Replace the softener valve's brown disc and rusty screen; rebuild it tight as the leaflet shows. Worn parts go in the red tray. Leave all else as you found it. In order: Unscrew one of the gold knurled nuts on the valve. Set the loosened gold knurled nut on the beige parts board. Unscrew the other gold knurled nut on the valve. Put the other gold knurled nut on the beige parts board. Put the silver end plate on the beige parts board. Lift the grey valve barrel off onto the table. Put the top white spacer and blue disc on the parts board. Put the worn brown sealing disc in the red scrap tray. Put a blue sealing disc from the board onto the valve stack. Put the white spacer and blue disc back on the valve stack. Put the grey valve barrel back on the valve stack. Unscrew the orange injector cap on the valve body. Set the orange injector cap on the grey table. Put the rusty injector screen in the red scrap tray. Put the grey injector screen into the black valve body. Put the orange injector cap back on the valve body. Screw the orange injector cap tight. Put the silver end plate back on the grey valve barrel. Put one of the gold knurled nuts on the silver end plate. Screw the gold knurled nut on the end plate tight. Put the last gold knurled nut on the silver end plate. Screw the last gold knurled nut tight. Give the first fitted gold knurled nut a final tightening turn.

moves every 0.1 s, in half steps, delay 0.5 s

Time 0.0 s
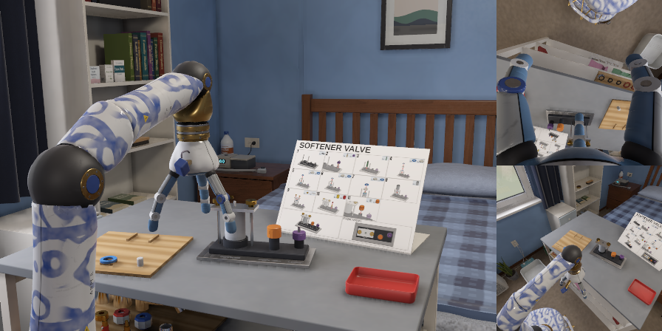C510 R476568487500600501421500561142t500418647i571541647m429541647e441535420

hold
R500498500
R500490500e500492500
R500482500e500480500
R500474500e500472500
R500466500e500466500
R500458500e501460502
R500450500e499458503
R500448500e501458504
R500452500e501458502
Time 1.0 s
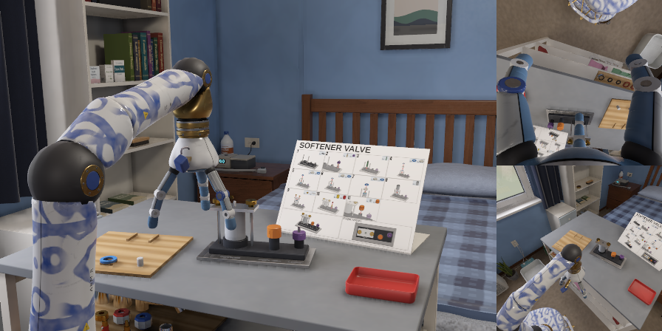C510 R476565487500600501421500561142t500418647i571541647m429541647e441532420

R500458500e500458500
R500460500e500458500
R500458500e500458500
R500456500e500458500
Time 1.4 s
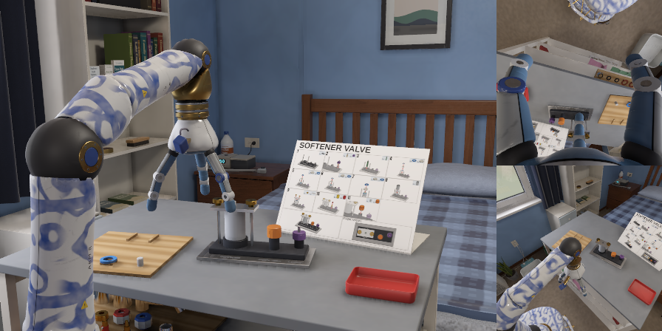C510 R476556487500600501421500561142t500418647i571541647m429541647e441523421

R500460500e499458498
R502458499e500458500
R502458499e500458500
R500456500e500458500
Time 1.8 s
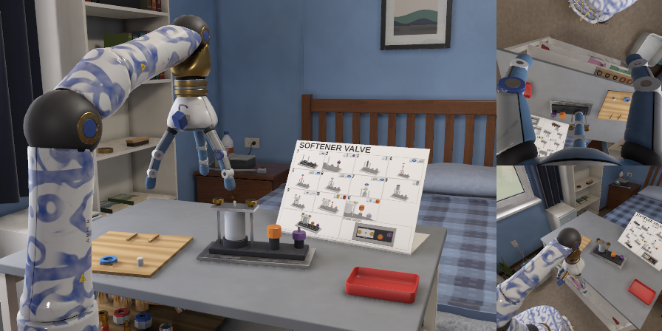C510 R476546487500600501421500561142t500418647i571541647m429541647e441514421

R498458501e499458498
R500458500e500458500
R500460500e499458498
R500458500e500458500
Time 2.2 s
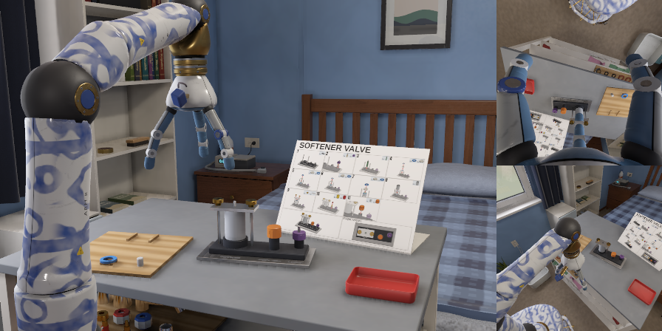C510 R476538487500600501421500561142t500418647i571541647m429541647e441507421

R500458500e499458498
R500458500e499458498
R500460500e499458498
R500456500e500458500
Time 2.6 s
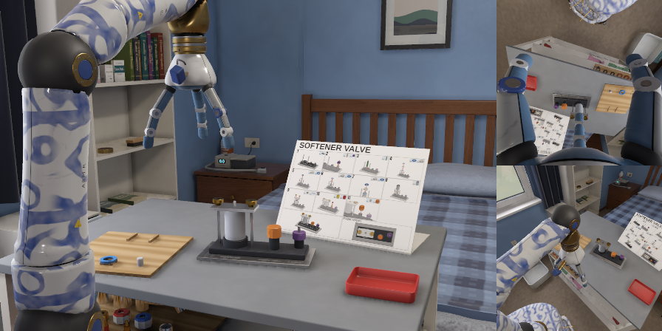C510 R476528487500600501421500561142t500418647i571541647m429541647e441496421

R502454499e500458500
R502456499e500458500
R500460500e499458498
R500460500e499458498
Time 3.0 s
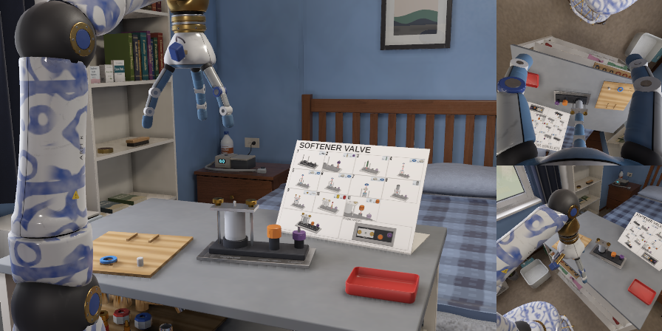C510 R476519487500600501421500561142t500418647i571541647m429541647e441487421

R500460500e499458498
R500462500e499458498
R500468500e499458496
R500476500e499466496
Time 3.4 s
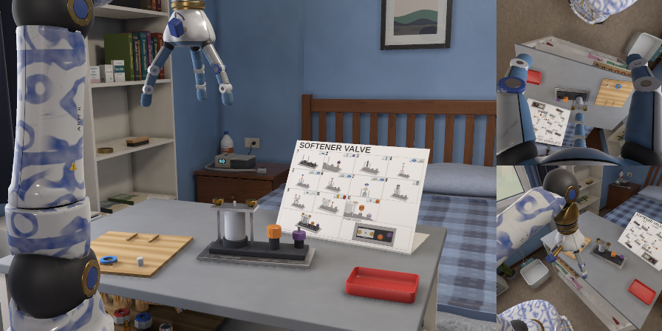C510 R476511487500600501421500561142t500418647i571541647m429541647e441480421

R500484500e501480497
hold
hold
hold
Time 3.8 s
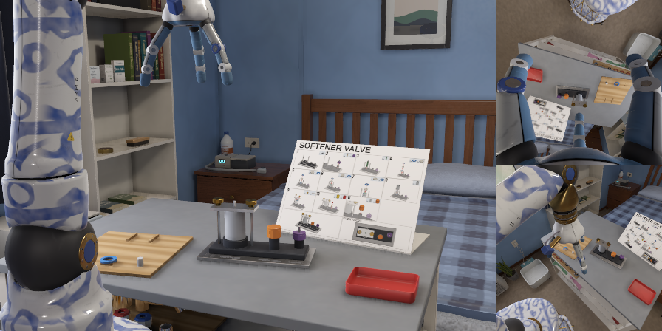C510 R476502487500600501421500561142t500418647i571541647m429541647e441471421

B502501501
B508503505
B516506510
B523508514
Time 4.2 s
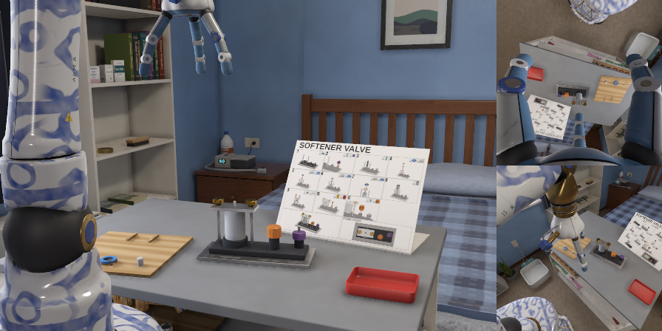C510 R476499487500600501421500561142t500418647i571541647m429541647e441466420

B529511518
B535513522
B540515525
B543517527
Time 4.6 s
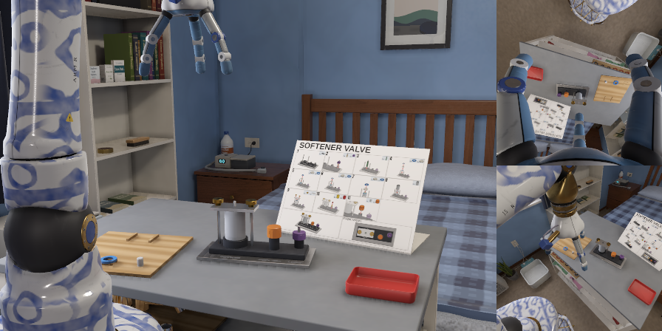C510 R475499490500600501420500560142t500418647i571541647m429541647e442466424

B544517527
B544517527
B543516526
B540515525
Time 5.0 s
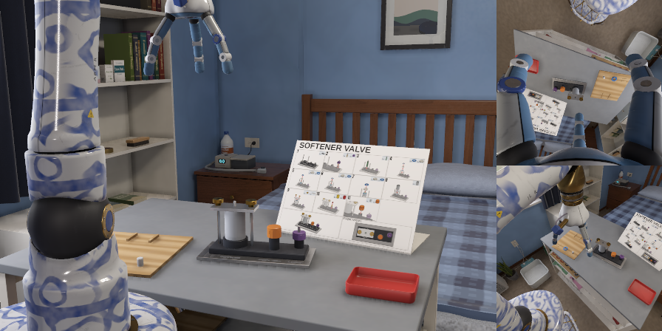C510 R474499506500600501417500556142t500418647i571541647m429541647e445466439

B535514522
B529511518
B522508514
B515506509
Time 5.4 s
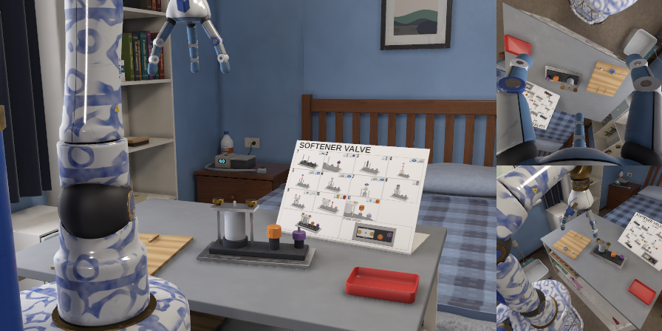C510 R471499529500600501413500549142t500418647i571541647m429541647e447466460

B508503504
hold
hold
hold
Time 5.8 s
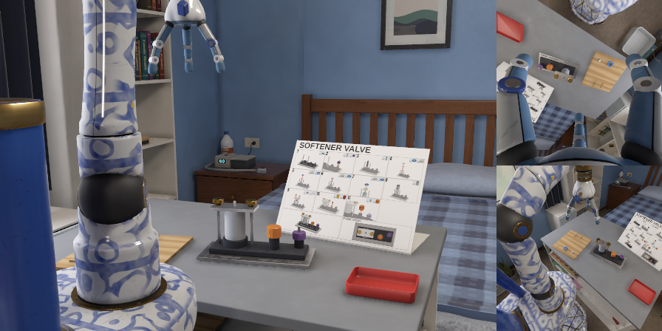C510 R467499545500600500410500544142t500418647i571541647m429541647e447466472

hold
E495504
E476518
E451536
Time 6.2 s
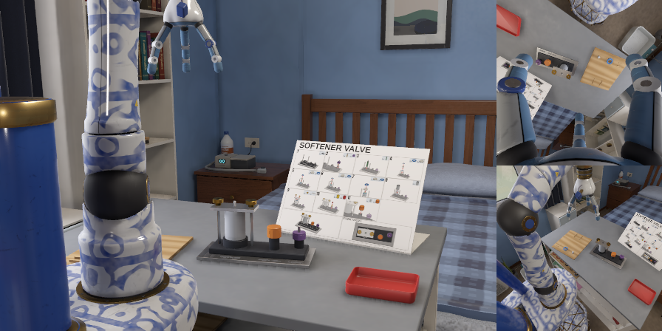C510 R467499550500600501409500542142t500418647i571541647m429541647e448466476

E435548
E441543
hold
hold
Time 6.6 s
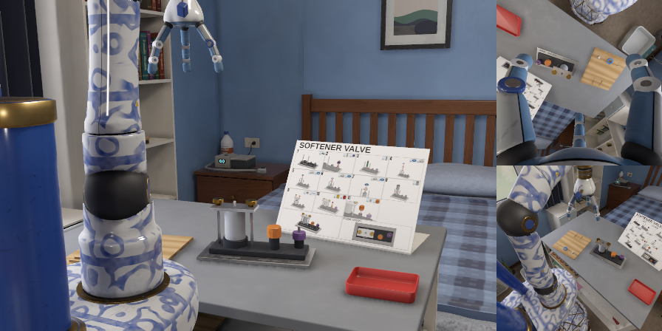C510 R467499550500600501409500542142t500418647i571541647m429541647e448466476

hold
hold
hold
hold
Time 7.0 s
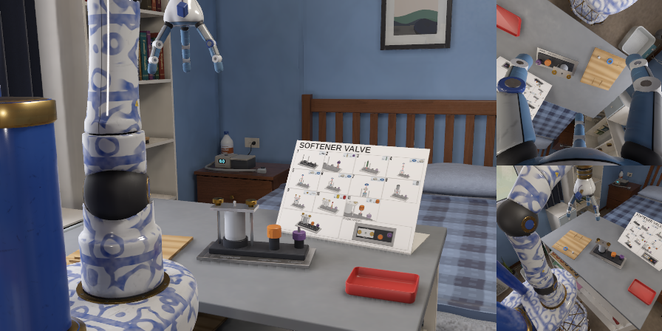C510 R467499550500600501409500542142t500418647i571541647m429541647e448466476

hold
R503512508500508500500t500505500i496498500m504498500
R505528516500520500500t500510500i491495500m509495500
R508542527497538500500t500512500i490494500m510494500
R507548532500556500500t500510500i491495500m509495500
R508552534502578499500t500507500i491495500m509495500
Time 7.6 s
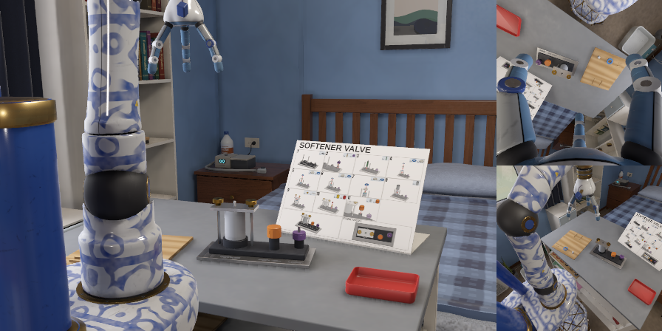C510 R467499550500600501409500542142t500418647i571541647m429541647e448466476

R509552531502594499500t500505500i491495500m509495500
R510552533502604499500t500505500i491495500m509495500
R508552534502608499500t500506500i491495500m509495500
R508552534500612500500t500507500i491494500m509494500
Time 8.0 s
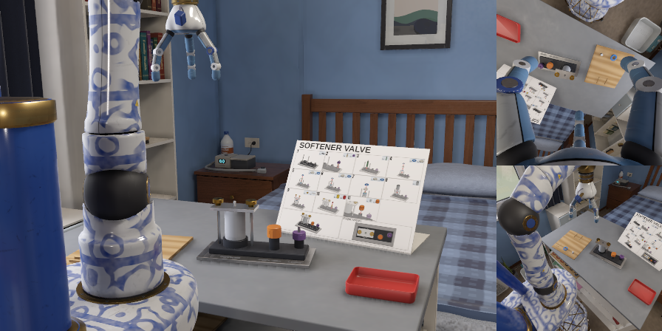C510 R467504553500600500417500556129t500427647i563536647m437536647e447466479

R508552534500612500500t500508500i491494500m509494500
R510552533502612499500t500508500i490494500m510494500
R509552531503612498500t500508500i490495500m510494500
R509552531502610499500t500508500i496498500m504498500
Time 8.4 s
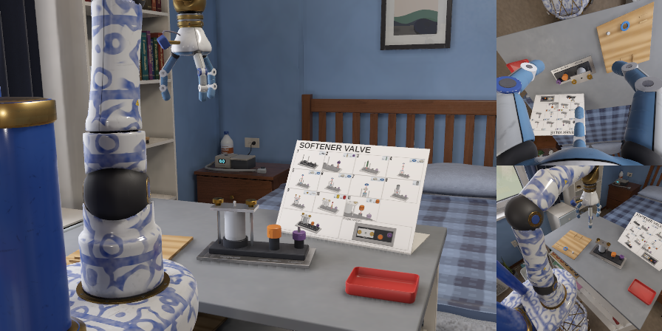C510 R470517561500600500479500598106t500436647i551530647m449530647e447467485

R508552534502610499500t500508500i495497500m505498500
R508552534502612499500t500510500m503498500e485514539
R507552532502612499500t500503500i494496499m506496499
R507552532502612499500t500517496i477487492m523486492
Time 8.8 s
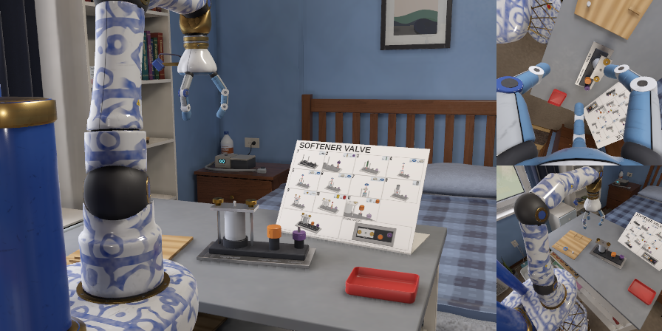C510 R472529568500600499559501581083t500446647i541523647m459523647e447469493

R510552533502612499500t500504500i499500500m501500500
R510552533502612499500m496503501
R508552534502612499500
R508552534500610497500t500498500
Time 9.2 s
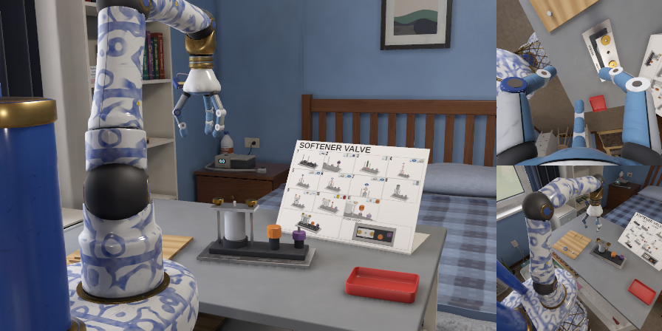C510 R473540576500600499599500511068t500456647i535520647m465520647e444472502

R509552531500610497500
R507552532502606499500
R508552534502600499500
R510552533502586499500
